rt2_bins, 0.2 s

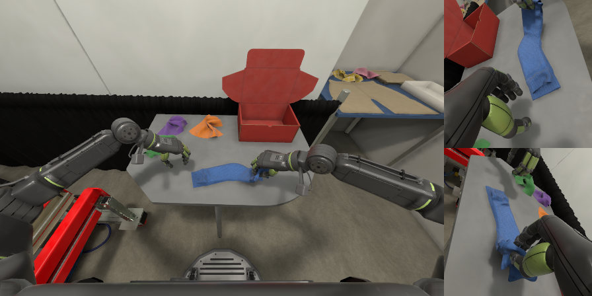R 410 -146 868, 14 13 -98, 44 88 18, 2, tips 17 42 122, 20 61 126, 4 59 125, -13 54 121, -27 56 109. L 452 176 879, 0 0 -100, -37 93 0, 40, tips 15 -19 124, 21 -75 125, 4 -74 125, -13 -75 122, -28 -77 109. Base. Head 0 48. Camera 101 0 1361, 67 0 -74, 0 -100 0

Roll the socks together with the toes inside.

0 134 133 142 125 117 138 255 128 128 128 128 128 128 128 128 128 128 128 128 128 128 128 128 128 128 128 128 128 148 128 128 128 128 128 128 128 128 128 128 128 128 128 128 128 128 128 128 128 128
